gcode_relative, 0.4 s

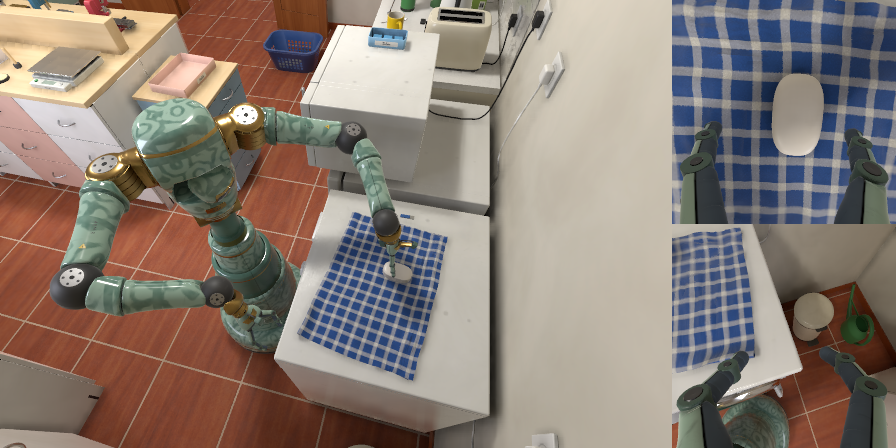R 484 -15 988, 56 32 -77, 50 -87 0, 51, tips 0 -31 96, 0 31 97. L 453 384 916, 23 19 -95, 62 -78 0, 83, tips 0 50 96, 0 -50 97. Camera 770 20 1784, -49 26 -83, 51 86 -3

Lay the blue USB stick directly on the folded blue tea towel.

T1 G91 G1 X0.0 Y0.0 Z0.0 A0.0 B0.0 C0.0 S50.7
T2 G91 G1 X-16.4 Y18.1 Z-0.6 A-2.0 B2.4 C1.3 S58.9
T2 M100 (thumb) 0.0 -15.5 -7.2
T2 M100 (index) 0.0 17.7 -8.2
